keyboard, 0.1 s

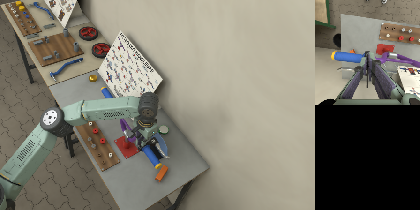R 76 1007 600, 0 100 0, -67 0 74, 4. Base. Camera 1263, 11 78 62, 99 -14 0

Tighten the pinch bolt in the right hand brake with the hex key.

> e1 x4
